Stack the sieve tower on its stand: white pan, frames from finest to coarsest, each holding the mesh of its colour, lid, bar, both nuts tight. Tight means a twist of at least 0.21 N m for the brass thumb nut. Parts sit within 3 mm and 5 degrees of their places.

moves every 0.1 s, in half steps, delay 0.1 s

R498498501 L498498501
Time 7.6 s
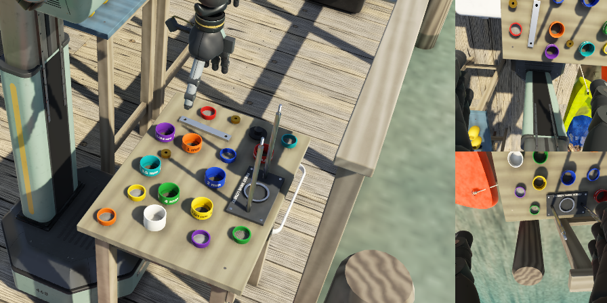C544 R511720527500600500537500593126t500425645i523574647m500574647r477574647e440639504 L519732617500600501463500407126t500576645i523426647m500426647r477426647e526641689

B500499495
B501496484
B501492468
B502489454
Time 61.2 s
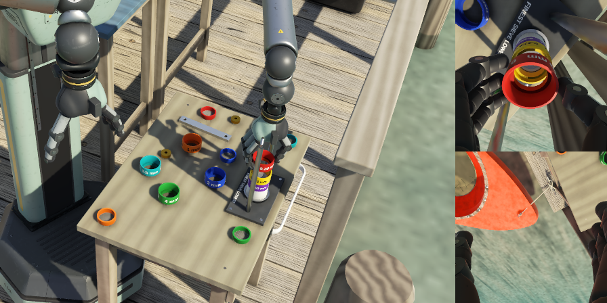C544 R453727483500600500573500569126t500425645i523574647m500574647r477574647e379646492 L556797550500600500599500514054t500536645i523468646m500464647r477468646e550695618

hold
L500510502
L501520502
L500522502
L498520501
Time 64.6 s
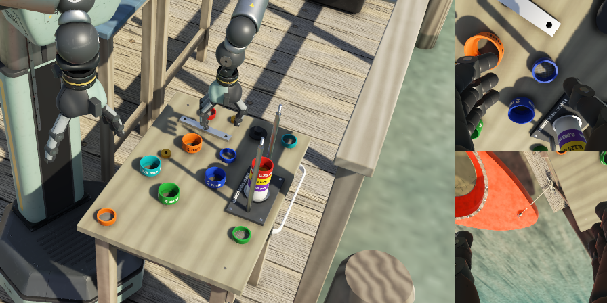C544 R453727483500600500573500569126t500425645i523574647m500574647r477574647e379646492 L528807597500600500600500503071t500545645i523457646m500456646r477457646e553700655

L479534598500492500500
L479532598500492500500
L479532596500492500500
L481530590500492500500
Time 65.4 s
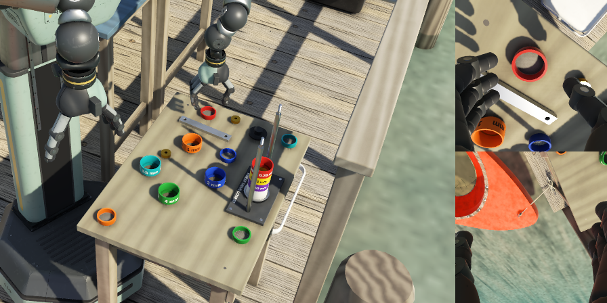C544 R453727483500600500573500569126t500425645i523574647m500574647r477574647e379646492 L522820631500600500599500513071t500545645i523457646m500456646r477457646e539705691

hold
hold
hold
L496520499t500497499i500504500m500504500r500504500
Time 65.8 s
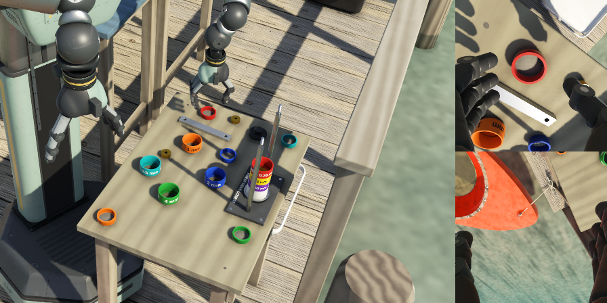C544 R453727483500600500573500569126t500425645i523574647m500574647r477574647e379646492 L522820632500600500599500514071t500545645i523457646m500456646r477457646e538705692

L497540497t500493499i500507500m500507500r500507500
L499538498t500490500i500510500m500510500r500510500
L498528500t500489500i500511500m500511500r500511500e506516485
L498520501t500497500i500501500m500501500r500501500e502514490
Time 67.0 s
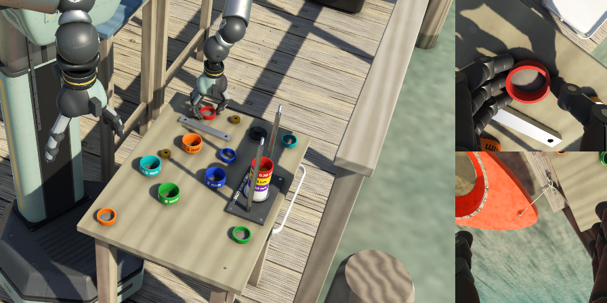C544 R453727483500600500573500569126t500425645i523574647m500574647r477574647e379646492 L521830632500600500599500514044t500528644i523474646m500467647r477473646e541709687

L503456480500502498500t500496499i500501500m500508499r500501500
L506442456t500498500i500499500m500507499
L510436432502502500500t500499500m500506499r500499500
L512440414i500498501m500505500
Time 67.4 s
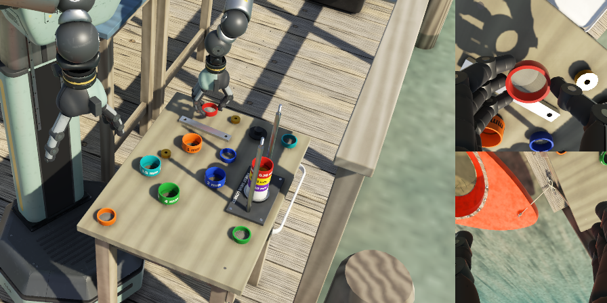C544 R453727483500600500573500569126t500425645i523574647m500574647r477574647e379646492 L523820625500600499599500513045t500529644i523475646m500467647r477473646e541708686

L511450408500502500500t500499500i500498501
L513456402t500499500e537490404
L512458404500502500500t500500501i500499500r500499500e534480401
L514460405m500504499
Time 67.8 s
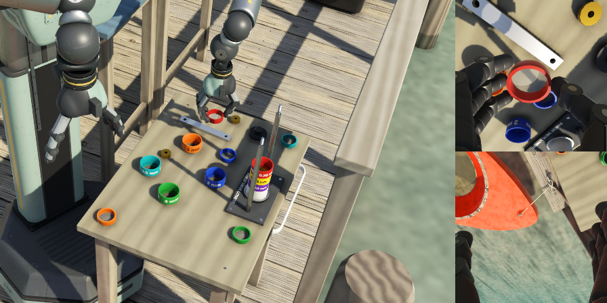C544 R453727483500600500573500569126t500425645i523574647m500574647r477574647e379646492 L526809604500600500599500511045t500530645i523473646m500467647r477472646e549706669

L517460403500502500500t500499500i500499500
L521462402500504500500
L525464403e507480409
L530466406500502500500e504470413
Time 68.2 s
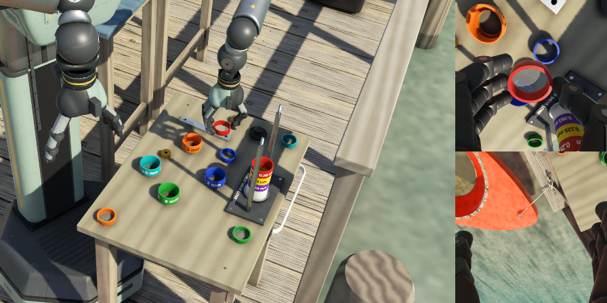C544 R453727483500600500573500569126t500425645i523574647m500574647r477574647e379646492 L530801583500600500600500509046t500532645i523472646m500468647r477472646e553703649

Re506502499 L536468408498502500500e497462417
L545470414e492458422
L557474423500498498500
L570482437500494500500
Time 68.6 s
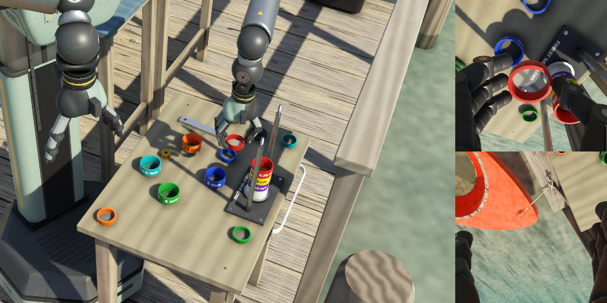C544 R453727483500600500573500569126t500425645i523574647m500574647r477574647e379646492 L539795563500600500600500508046t500532645i523472646m500468647r477472646e553694631

L579488451498492500500
L566496466498494500500
L547500474
L524500487500498498500
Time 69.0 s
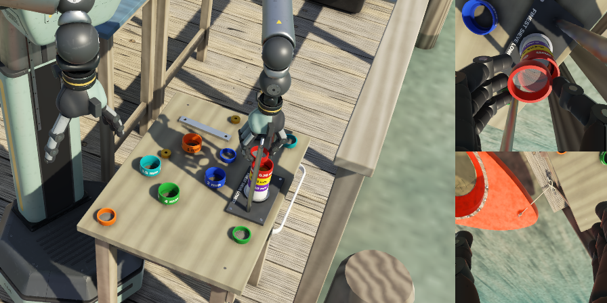C544 R453727483500600500573500569126t500425645i523574647m500574647r477574647e379646492 L553793552499600500599501513046t500532645i523472646m500468647r477472646e551693621

hold
L498498501
hold
L500500502
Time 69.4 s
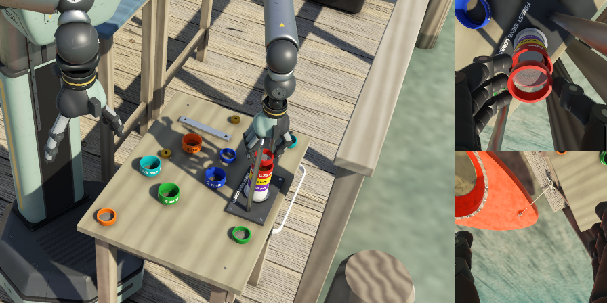C544 R453727483500600500573500569126t500425645i523574647m500574647r477574647e379646492 L556793550500600500599500514046t500532645i523472646m500468647r477472646e550694619

L499510504
L499520504
L499522504
L499518504
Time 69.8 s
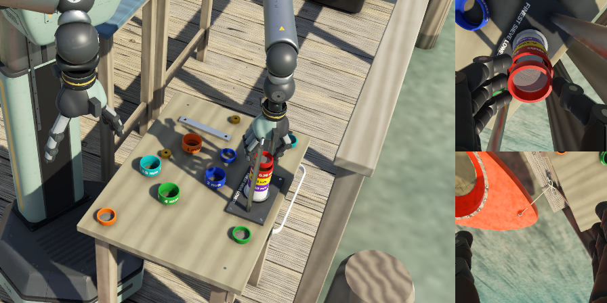C544 R453727483500600500573500569126t500425645i523574647m500574647r477574647e379646492 L556796551500600500599500514046t500532645i523472646m500468647r477472646e550695619

L497514503
L498508501
hold
L498500500
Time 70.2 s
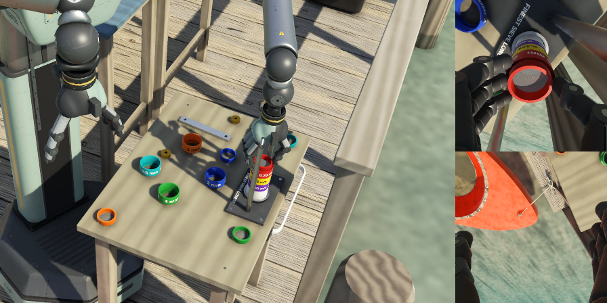C544 R453727483500600500573500569126t500425645i523574647m500574647r477574647e379646492 L556799551500600500599500514046t500532645i523472646m500468647r477472646e550697618

hold
hold
L500498502500504500500m500502500
L500498502500506500500t500499500m500501500
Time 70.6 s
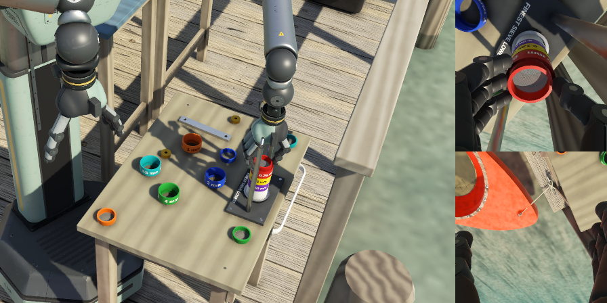C544 R453727483500600500573500569126t500425645i523574647m500574647r477574647e379646492 L556799551500600500599500513046t500532645i523472646m500468647r477472646e550697618

Lt500501500m500499500
Li500499500r500499500
Lt500501500i500498500m500499500r500498500
Lt500502500m500499500r500498500
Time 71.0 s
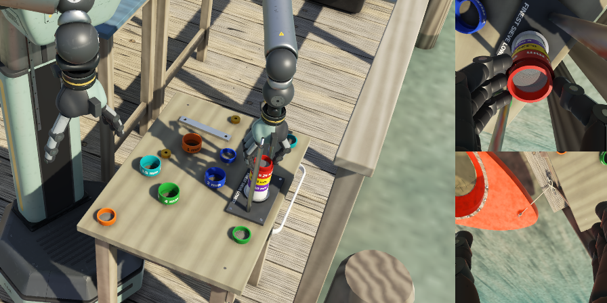C544 R453727483500600500573500569126t500425645i523574647m500574647r477574647e379646492 L556799551500600500599500511048t500532645i523472646m500467647r477471646e550697618

Lt500504500i500496500m500497500r500496500
L497496503t500507500i500492500m500493500r500493500
L492480506t500509499i500490500m500491500r500490500
L486464509t500511499i500488500m500489500r500488500
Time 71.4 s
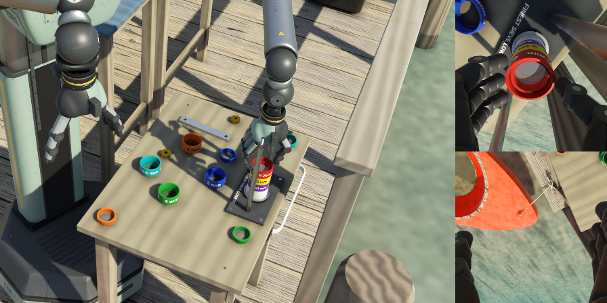C544 R453727483500600500573500569126t500425645i523574647m500574647r477574647e379646492 L556799551500600500599500511056t500537645i523466646m500463647r477466646e550697618

L467464519t500511500i500488500m500489500r500488501e505478522
L442476527e506484526
L420490524500502500500t500505500m500497500r500495500e503496513
L406506517500504500500e502504500
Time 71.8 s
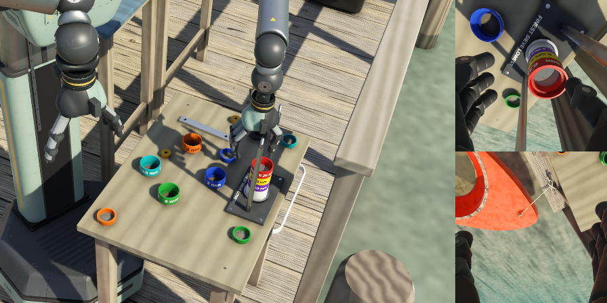C544 R453727483500600500573500569126t500425645i523574647m500574647r477574647e379647492 L547793555500600500599500511078t500548645i523453647m500451647r477453647e551693623

L401522518500506500500m500501500
L399530519
L403532520
L406534523
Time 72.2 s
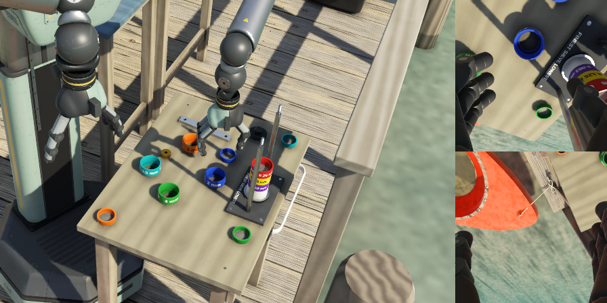C544 R453727483500600500573500569126t500425645i523574647m500574647r477574647e379646492 L525798559501600500600499508079t500549645i523452646m500452647r477452647e551696622

L404540523500498502500
L407542519500496502500e487534460
L410544518500496500500e483532451
L408546517500496500500
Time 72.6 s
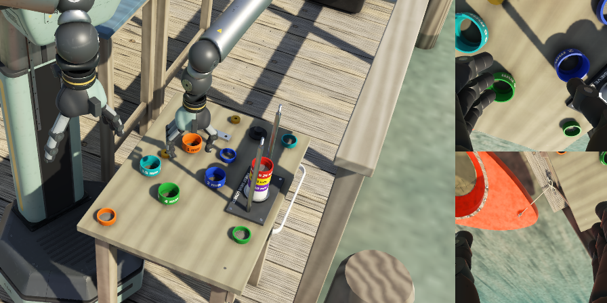C544 R453727483500600500573500569126t500425645i523574647m500574647r477574647e379646492 L505807564500600500600500510079t500549645i523452646m500452647r477452647e549703615

L410544514500496500500
L413542512500496500500
L430534510
L449524508500498502500
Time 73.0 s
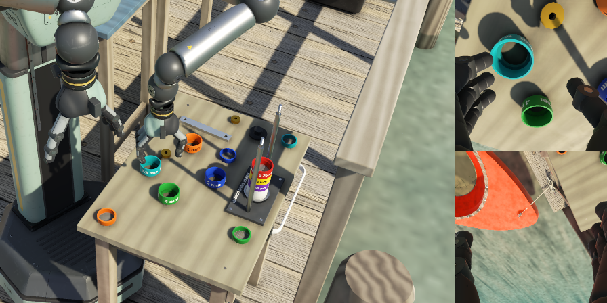C544 R453727483500600500573500569126t500425645i523574647m500574647r477574647e379646492 L488816567501600500599499513079t500549645i523452646m500452647r477452647e543713603

L474512504
L493502503
hold
hold
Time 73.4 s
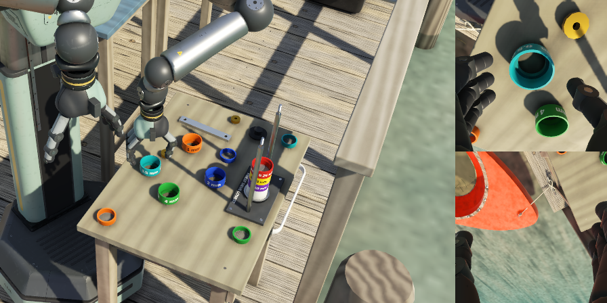C544 R453727483500600500573500569126t500425645i523574647m500574647r477574647e379646492 L481819568500600500599500514079t500549645i523452646m500452647r477452647e540717599

L501514504t500498500i500502500m500501500r500502500
L501530504t500495500i500505500m500505500r500505500
L501534504t500492500i500509500m500508500r500509500
L501526502t500490500i500511500m500510500r500510500
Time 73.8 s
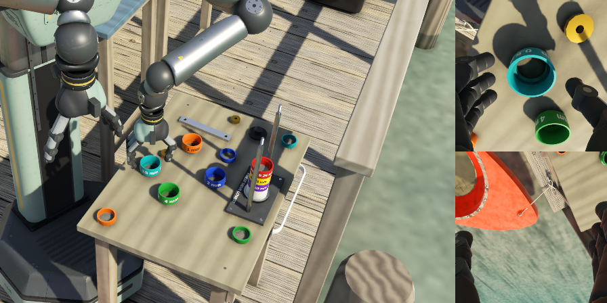C544 R453727483500600500573500569126t500425645i523574647m500574647r477574647e379646492 L481822568500600500599500514077t500548645i523454646m500453647r477454647e539719600

L500520502t500491500i500505500m500510500r500505500
L500514502t500496500i500505500m500505500r500505500
Lt500496500i500504500m500504500r500505500
L497502503i500502500m500502500r500502500
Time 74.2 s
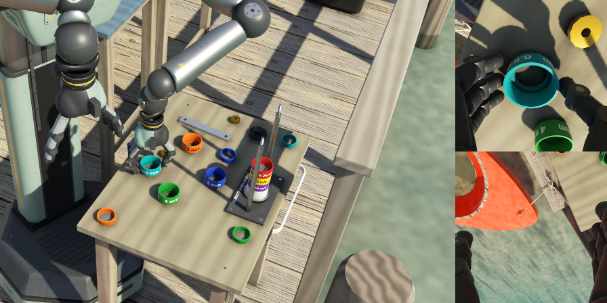C544 R453727483500600500573500569126t500425645i523574647m500574647r477574647e379646492 L481828568500600500599500514057t500539645i523464647m500464647r477463647e539723600

Lt500499500i500501500r500501500
L500500502t500498500i500501500r500501500
Lt500493499i500503500m500504499r500504500
L502496500t500489498i500506499m500506499r500506499
L508480500i500505499
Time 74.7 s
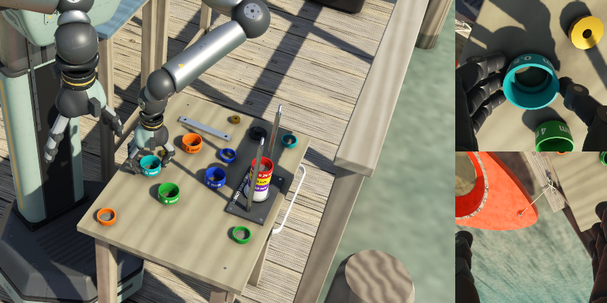C544 R453727483500600500573500569126t500425645i523574647m500574647r477574647e379646492 L481828568500600500599500514054t500537645i523466647m500465647r477466647e539723600

L521460499t500493499i500504500m500507500
L547448495t500496499i500501500m500507499e525450524
L568442491t500497500i500499500m500507499r500501500e531440536
L580440490t500498500m500506499r500499500
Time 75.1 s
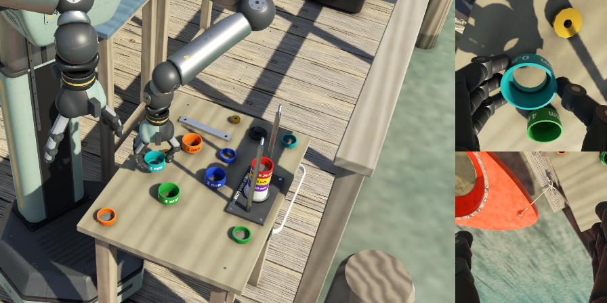C544 R453727483500600500573500569126t500425645i523574647m500574647r477574647e379646492 L485822567500600500599500514053t500534645i523471646m500463647r477469646e542717603

L585442489t500499500i500498500
L587442488t500499500m500505500
L585446489m500504500
L588444486500498498500t500499500
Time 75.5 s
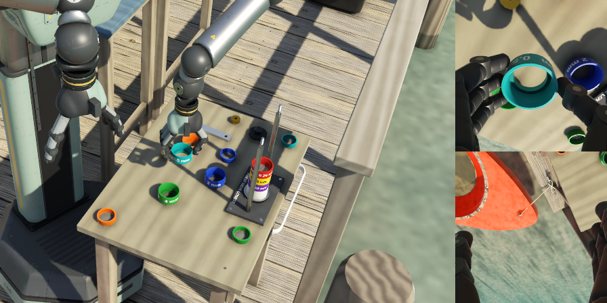C544 R453727483500600500573500569126t500425645i523574647m500574647r477574647e379646492 L502809564499600500599501513054t500535645i523469646m500464647r477469646e549705614

L588446486i500499501
L588448486e506460526
L588452486500498500500e504462519
L588456484r500499501e500454510
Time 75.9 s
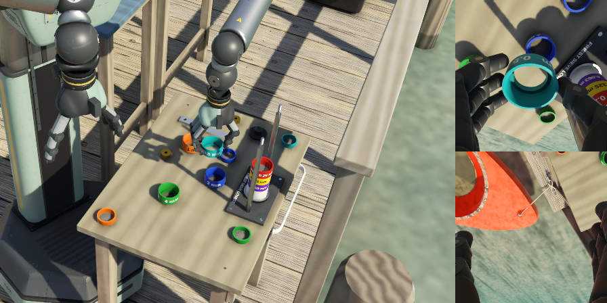C544 R453727483500600500573500569126t500425645i523574647m500574647r477574647e379646492 L522798561500600500599500514054t500536645i523468646m500464647r477468646e551696622

L590462482t500499500e496458499
L591476478e496480491
L588490474e495496478
L570506475500502498500e493508468
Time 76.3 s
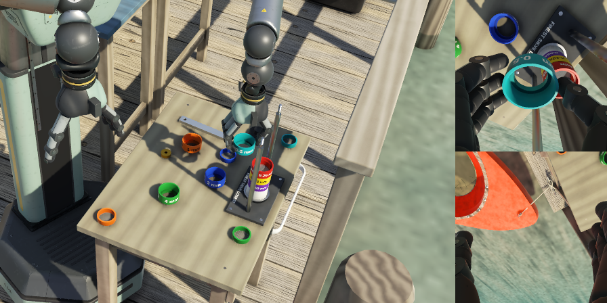C544 R453727483500600500573500569126t500425645i523574647m500574647r477574647e379646492 L545789555500600500599500515054t500536645i523468647m500464647r477467647e551688624

L546514480e493512468
L521510489e495506478
hold
hold
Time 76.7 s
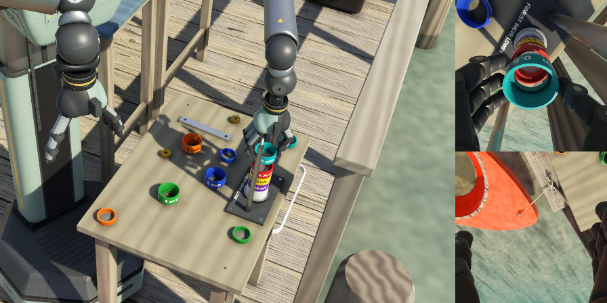C544 R453727483500600500573500569126t500425645i523574647m500574647r477574647e379646492 L556791550500600500599500514054t500536645i523468647m500464647r477467647e550689619

L497498503
L498500501500502500500
hold
L500506502
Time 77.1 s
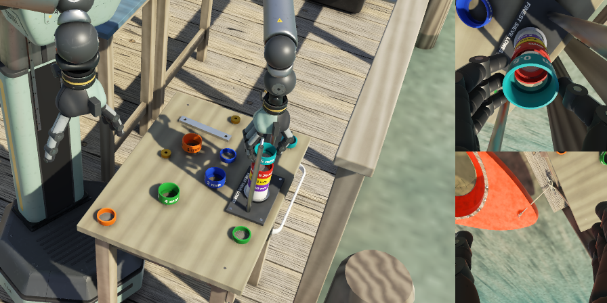C544 R453727483500600500573500569126t500425645i523574647m500574647r477574647e379646492 L556791551500600500599500513054t500536645i523468647m500464647r477467647e550689619

L500516502
L498522501
L498520501
L500516502
